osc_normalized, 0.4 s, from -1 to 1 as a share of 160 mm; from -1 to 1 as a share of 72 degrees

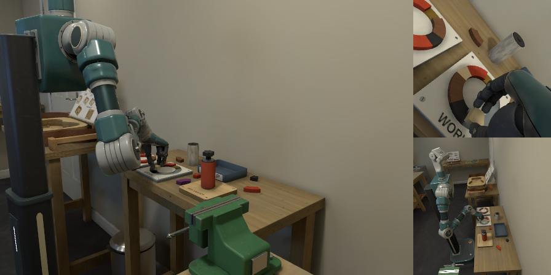R 342 -87 50, 3 -9 -100, 99 11 2, 20, tips 14 29 124, 23 64 125, 6 64 125, -10 43 56, -22 42 51. Camera -436 -1062 432, 72 66 -22, 68 -74 1

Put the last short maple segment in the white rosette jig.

[-0.001, -0.004, -0.015, 0.005, -0.004, -0.017, 0.88, 0.000, 0.000, 0.000, 0.000, 0.000, 0.000, 0.000, 0.000, 0.000, 0.000, 0.000, 0.000, 0.000, 0.000, 0.000]
